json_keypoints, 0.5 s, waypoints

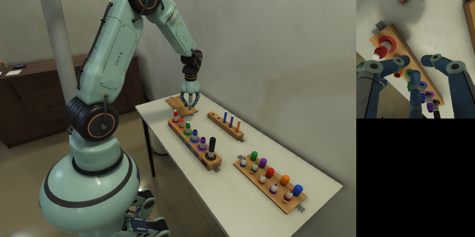R 418 145 140, -1 1 -100, 50 -87 -1, 21, tips 0 -19 146, 16 9 146, -16 9 146. Base. Camera -7 -508 609, 39 72 -58, 87 -49 -2
{"arm": {"points": [419.6, 143.8, 260.2, 407.8, 162.8, 140.5, 428.6, 126.9, 139.9], "thumb": [0.0, -19.0, 146.4], "index": [16.2, 9.4, 146.4], "middle": [-16.1, 9.1, 146.2]}, "base": [0.0, 0.0, 0.000]}

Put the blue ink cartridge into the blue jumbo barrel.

{"arm": {"points": [566.6, 52.8, 258.8, 555.4, 71.5, 139.0, 576.1, 35.6, 138.6], "thumb": [0.0, -19.1, 146.4], "index": [16.8, 9.5, 146.5], "middle": [-16.0, 9.0, 146.2]}, "base": [-0.1, 0.1, 0.000]}
